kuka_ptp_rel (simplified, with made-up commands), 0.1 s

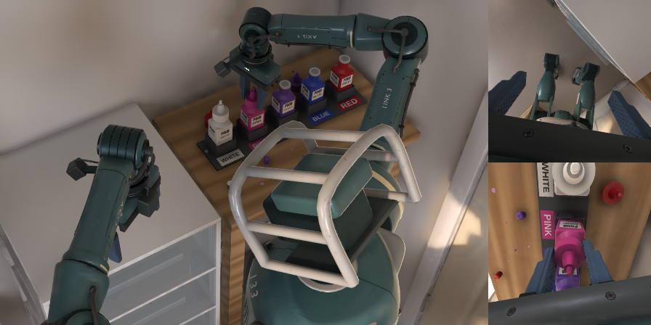R joints -3 118 0 104 -64 81 118, 370 -458 116, -1 -1 -100, 96 -27 0, 36. L joints 137 24 -97 98 -46 97 -106, 347 58 274, 0 0 -100, 0 -100 0, 110. Torso joints 265. Base. Camera -120 653 1336, 27 -59 -77, -89 -45 3

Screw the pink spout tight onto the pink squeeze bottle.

R: PTP_REL {A1 0.00, A2 0.20, A3 -0.13, A4 0.09, A5 -0.07, A6 -0.22, A7 0.99}
R: GRIP(24.8)
